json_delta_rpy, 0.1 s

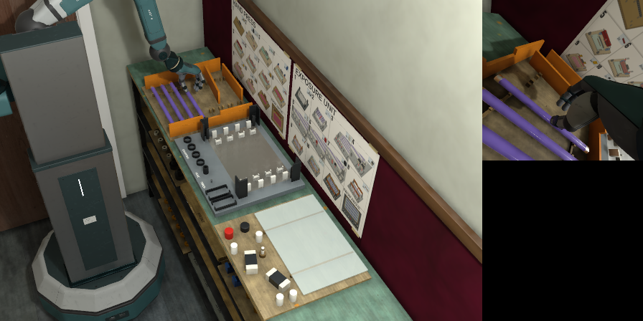R 75 -510 899, 0 0 -100, 0 -100 0, 23, tips 15 28 125, 21 66 125, 4 66 125. Base. Camera -1677 71 2225, 67 -30 -68, -41 -91 0

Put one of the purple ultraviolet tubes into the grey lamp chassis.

{"arm": {"position": {"x": -0.5, "y": 0.1, "z": -3.4}}}
